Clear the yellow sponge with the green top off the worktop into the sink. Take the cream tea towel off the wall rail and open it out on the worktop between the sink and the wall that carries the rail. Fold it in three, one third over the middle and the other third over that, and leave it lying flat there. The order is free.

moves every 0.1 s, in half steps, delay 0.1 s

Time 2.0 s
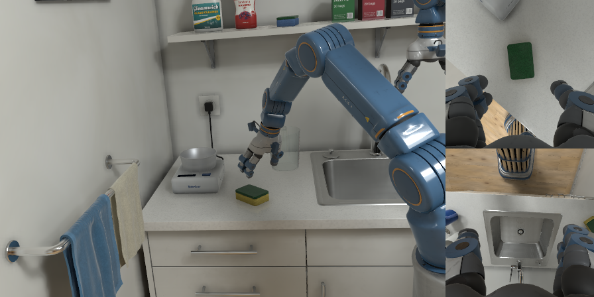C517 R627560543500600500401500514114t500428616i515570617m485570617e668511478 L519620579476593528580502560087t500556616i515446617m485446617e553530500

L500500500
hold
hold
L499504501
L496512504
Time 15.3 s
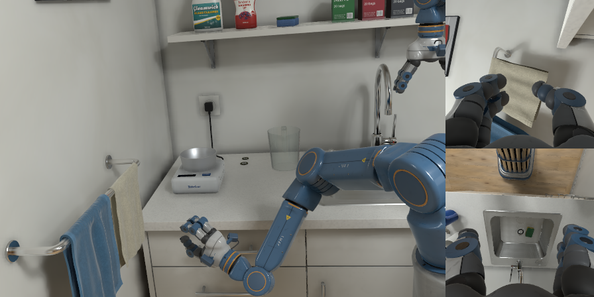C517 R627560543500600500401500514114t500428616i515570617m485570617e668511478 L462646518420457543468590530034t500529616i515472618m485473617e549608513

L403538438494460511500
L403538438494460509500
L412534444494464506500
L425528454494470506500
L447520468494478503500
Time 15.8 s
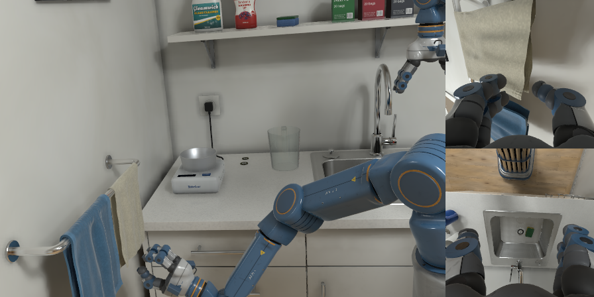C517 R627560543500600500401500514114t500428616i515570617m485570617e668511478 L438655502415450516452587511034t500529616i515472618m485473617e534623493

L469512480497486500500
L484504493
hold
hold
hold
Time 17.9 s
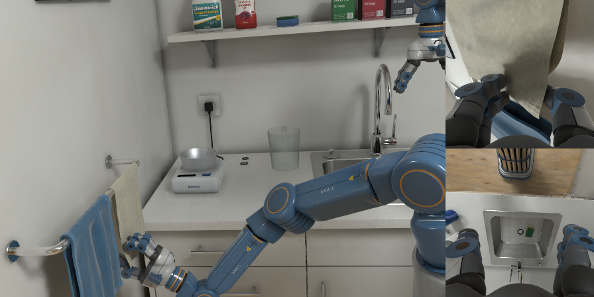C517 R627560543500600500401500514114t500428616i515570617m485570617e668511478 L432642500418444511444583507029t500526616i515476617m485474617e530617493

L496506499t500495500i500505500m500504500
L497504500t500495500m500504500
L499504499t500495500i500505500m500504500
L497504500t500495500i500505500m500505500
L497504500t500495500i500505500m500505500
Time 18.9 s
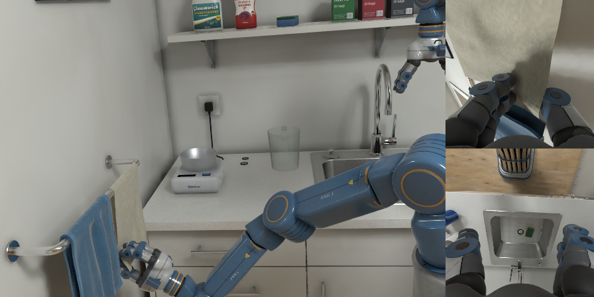C517 R627560543500600500401500514114t500428616i515570617m485570617e668511478 L430645499418444511444583507005t500514616i515487621m485485618e529621488

L497504500t500494500i500506498m500508501
L497502500t500494500i500505498m500508498
Lt500494499m500507497
hold
Lt500497499
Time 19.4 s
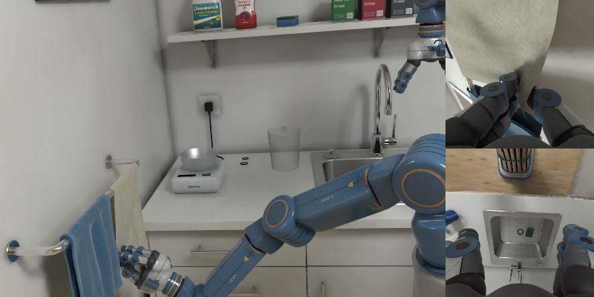C517 R627560543500600500401500514114t500428616i515570617m485570617e668511478 L429645499418444511444583507000t500508617i516491620m485492620e529622487

Li499500500
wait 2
Lt500495497i500502499m501500500
Lm501501500
hold
Li499502499
hold
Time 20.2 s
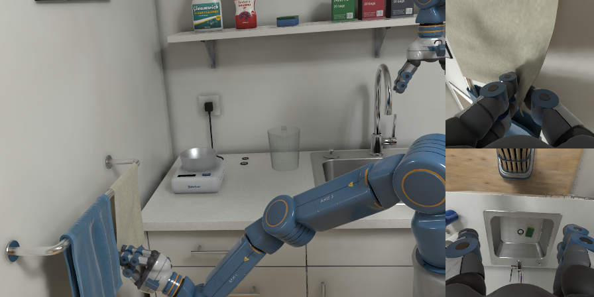C517 R627560543500600500401500514114t500428616i515570617m485570617e668511478 L429645500418444511444583507000t500506617i516491620m484491620e529622487

L503498500
L506496500500500497500
L510490501499500493500
L516484501499500490500
L523478503498500487500
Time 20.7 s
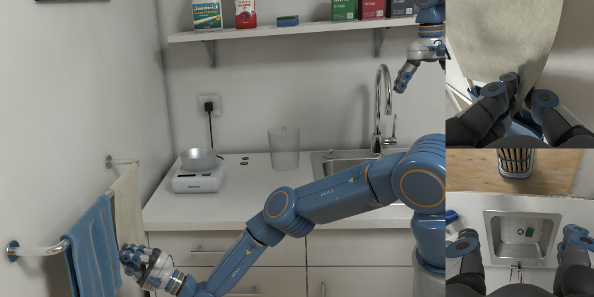C517 R627560543500600500401500514114t500428616i515570617m485570617e668511478 L431643500416448512448585507000t500507617i516491620m484491620e531616494

L528476503498500484500
L533470504498500482500
L537464505497498477500
L541456504497498475500
L544450504497500472500
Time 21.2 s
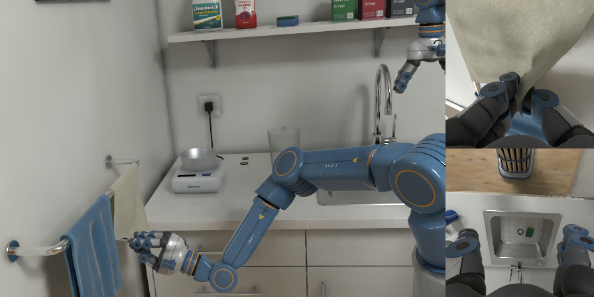C517 R627560543500600500401500514114t500428616i515570617m485570617e668511478 L441635501407465513466594504000t500507617i516491620m484491620e540595511

L548446505496500468500
L550442507494498466500
L550438507494498466500
L548438505494498463500
L547438504495498462500
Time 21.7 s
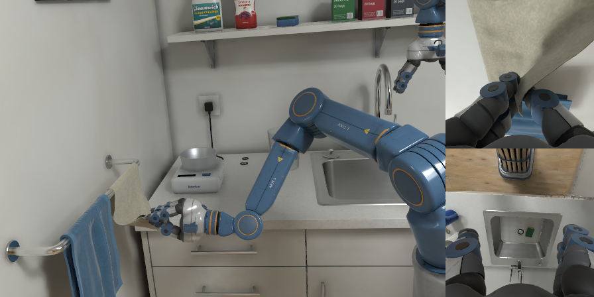C517 R627560543500600500401500514114t500428616i515570617m485570617e668511478 L454619503401498513498600500000t500507617i516491620m484491620e553560517

L545436505497500463500e549358461
L542434508495500465500
L541434510494500463500
L540434508494500463500
L540434508495500465500
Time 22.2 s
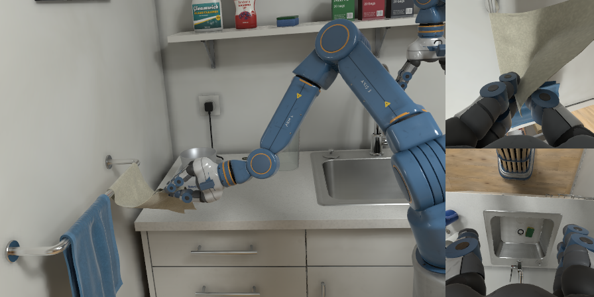C517 R627560543500600500401500514114t500428616i515570617m485570617e668511478 L467601506406532512532595495000t500507617i516491620m484491620e566523500

L540434511495498465500
L540432517494498463500
L543428522495500465500
L543424525497500466500
L544422527497500466500
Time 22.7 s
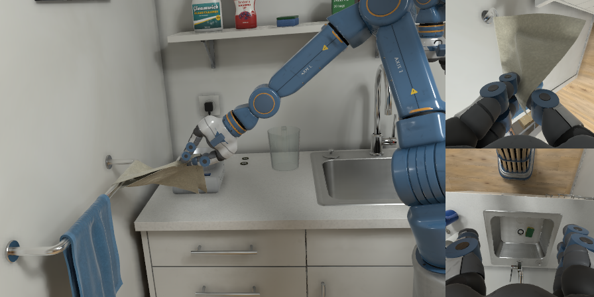C517 R627560543500600500401500514114t500428616i515570617m485570617e668511478 L478582510423562510562578492000t500506617i516491620m484491620e586511490

L543420528496500468500
L543420531496500468500
L544420535496498468500
L546420536496498470500
L548424539497498472500
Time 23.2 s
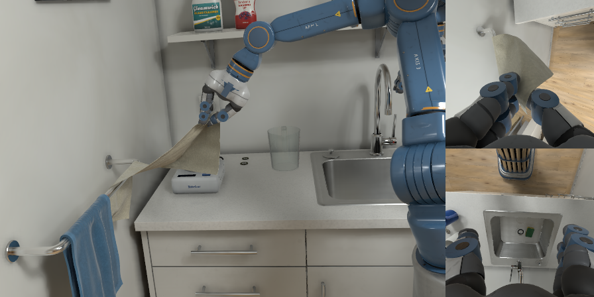C517 R627560543500600500401500514114t500428616i515570617m485570617e668511478 L490560518445583508582556489000t500506617i516491620m484491620e594512490

L551430545497496472500
L554436548497496475500
L557444550500494477500
L560450550503492477500
L564460552504490479500
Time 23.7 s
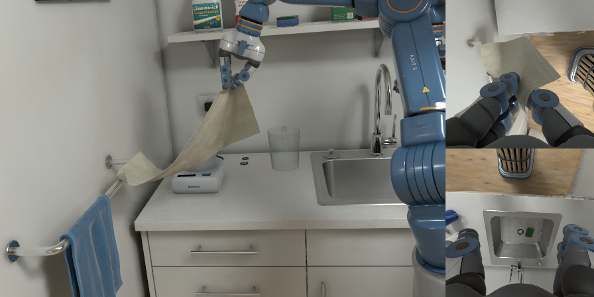C517 R627560543500600500401500514114t500428616i515570617m485570617e668511478 L506543531466594505594535493000t500506617i516491620m484492620e589512491

L567466555503490480500
L570474557504490482500
L573482557506488483500
L575488557506486486500
L575490557507486487500
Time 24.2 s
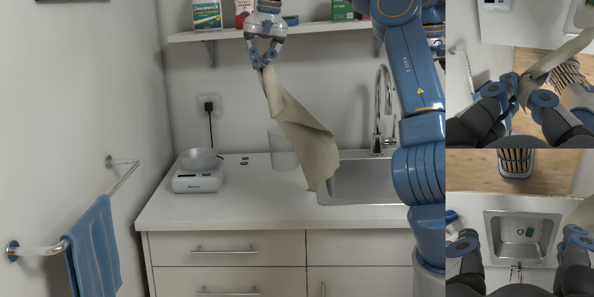C517 R627560543500600500401500514114t500428616i515570617m485570617e668511478 L525536546481598506598519504000t500506617i516491620m484492620e588515495

L575492557507486487500
L574496556507486487500
L571496553508488489500
L568496553510490490500
L564498552510490490500
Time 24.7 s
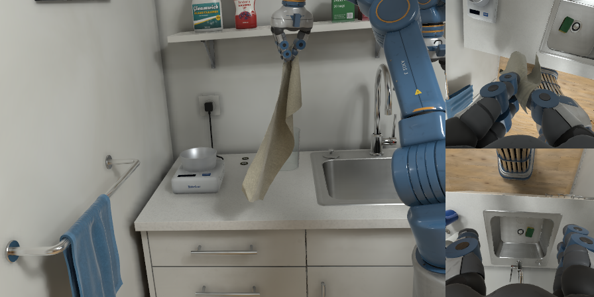C517 R627560543500600500401500514114t500428616i515570617m485570617e668511478 L545535561490599512598508517000t500506617i516491620m484492620e590518499

L558498549508490491500
L554500548510494493500
L550502546511496494500
L543500542511496497500
L536500538511496497500
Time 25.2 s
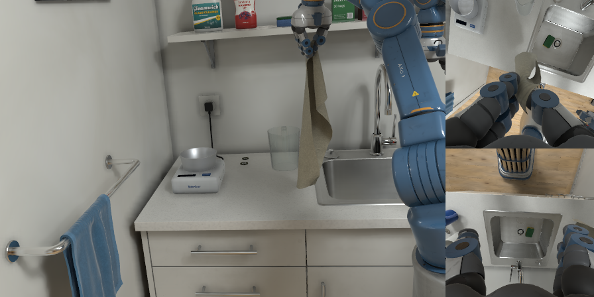C517 R627560543500600500401500514114t500428616i515570617m485570617e668511478 L560535574494598520597501524000t500506617i516491620m484492620e590522503

L530502532510498499500
L524504527508500500500e513510510
L521502524508500500500
L517502520508500500500
L511500514
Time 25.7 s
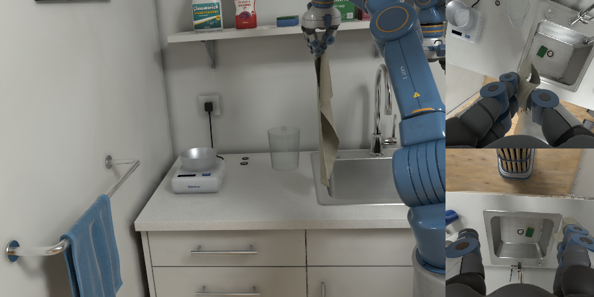C517 R627560543500600500401500514114t500428616i515570617m485570617e668511478 L566536582495596528597498525000t500506617i516491620m484492620e593524505

L509500511503500500500
L506502508503500500500
L504502504503500500500
hold
L500498500
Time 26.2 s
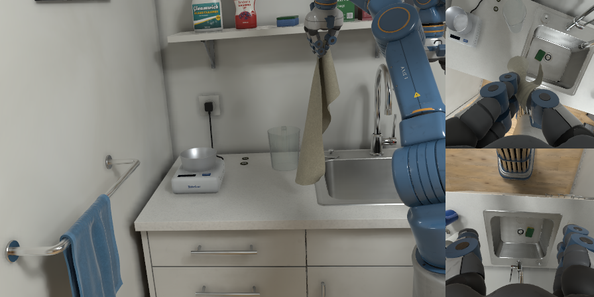C517 R627560543500600500401500514114t500428616i515570617m485570617e668511478 L568536584495595530597497525000t500506617i516491620m484492620e594524505

hold
hold
hold
hold
hold
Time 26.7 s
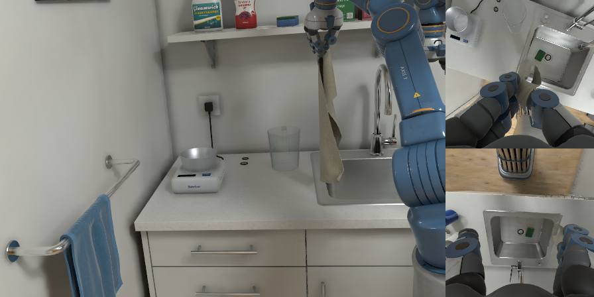C517 R627560543500600500401500514114t500428616i515570617m485570617e668511478 L568536584495595530597497525000t500506617i516491620m484492620e593524505

hold
hold
hold
hold
hold
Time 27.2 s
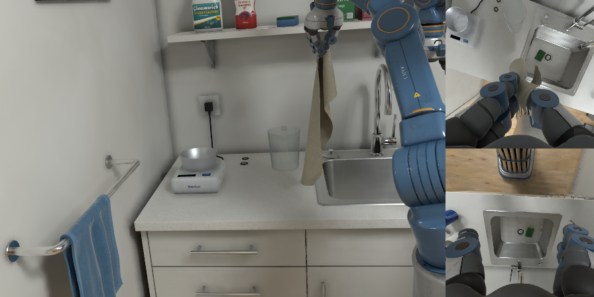C517 R627560543500600500401500514114t500428616i515570617m485570617e668511478 L568536584495595530597497525000t500506617i516491620m484492620e593524505

hold
hold
hold
hold
hold
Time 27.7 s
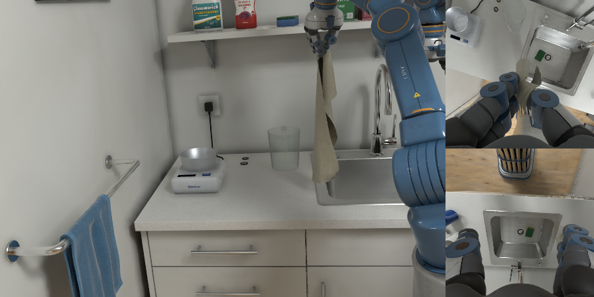C517 R627560543500600500401500514114t500428616i515570617m485570617e668511478 L568536584495595530597497525000t500506617i516491620m484492620e593524505

hold
hold
hold
hold
hold
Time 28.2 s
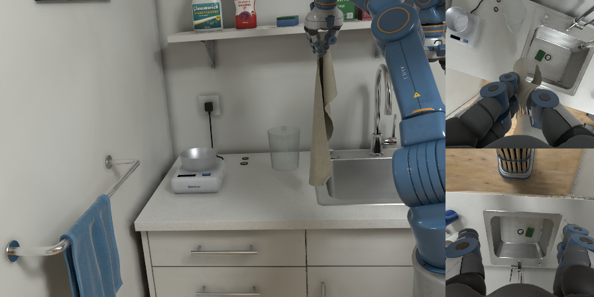C517 R627560543500600500401500514114t500428616i515570617m485570617e668511478 L568536584495595530597497525000t500506617i516491620m484492620e593524505

hold
hold
hold
hold
hold
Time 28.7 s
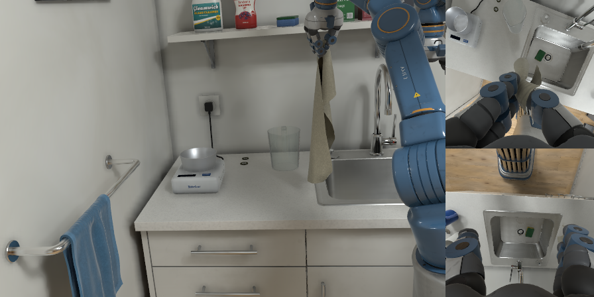C517 R627560543500600500401500514114t500428616i515570617m485570617e668511478 L568536584495595530597497525000t500506617i516491620m484492620e593524505

hold
hold
hold
hold
hold
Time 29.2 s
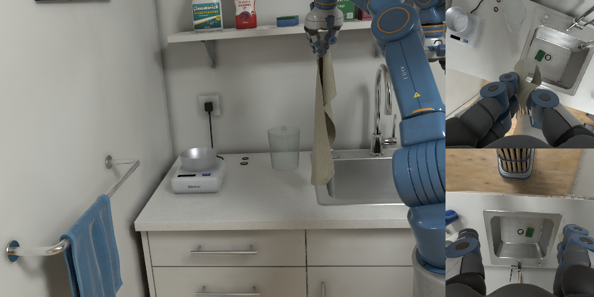C517 R627560543500600500401500514114t500428616i515570617m485570617e668511478 L568536584495595530597497525000t500506617i516491620m484492620e593524505

hold
hold
hold
hold
hold
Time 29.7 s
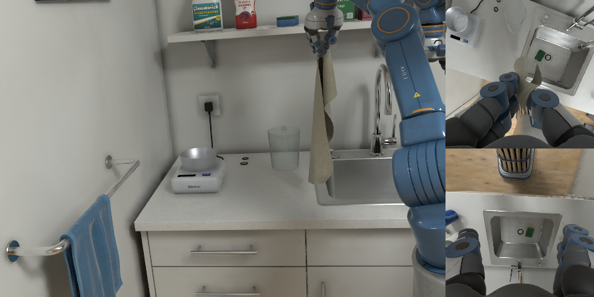C517 R627560543500600500401500514114t500428616i515570617m485570617e668511478 L568536584495595530597497525000t500506617i516491620m484492620e593524505

hold
hold
hold
hold
hold
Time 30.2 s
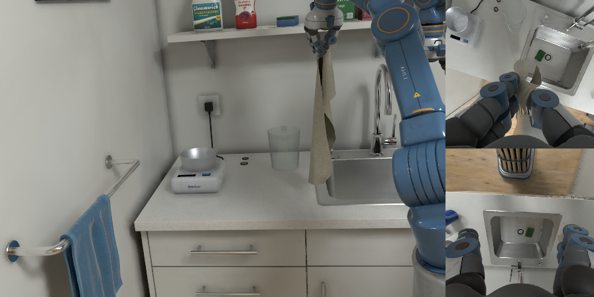C517 R627560543500600500401500514114t500428616i515570617m485570617e668511478 L568536584495595530597497525000t500506617i516491620m484492620e593524505

L499506499
L496512499496500499500
L487524496492500500500
L476536496489500500500
L465546493486500497500
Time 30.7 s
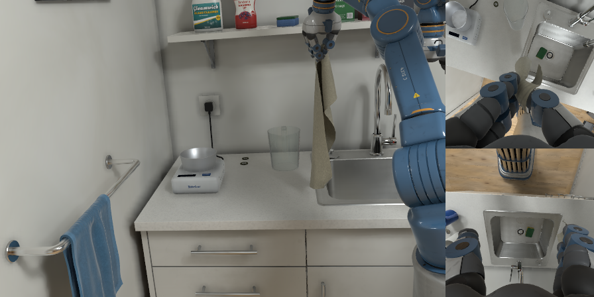C517 R627560543500600500401500514114t500428616i515570617m485570617e668511478 L565542584495597525597499525000t500506617i516491620m484492620e593526507

L450552490484500499500
L438556489484500499500
L433556488484500499500
L431556488487500499500
L431556488487500499500
